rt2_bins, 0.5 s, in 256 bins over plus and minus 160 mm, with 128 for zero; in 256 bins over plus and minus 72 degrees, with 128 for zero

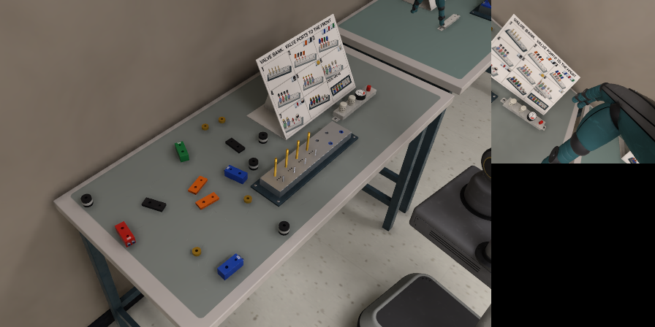R 487 -140 438, 0 0 -100, 100 0 0, 81, tips 13 -10 103, 20 89 104, 5 90 105. Base. Camera -233 1110 1173, 55 -43 -71, -61 -79 0

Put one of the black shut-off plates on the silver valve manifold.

0 142 122 65 128 128 96 94 128 142 129 128 110 129 128 112 128 128 128 128
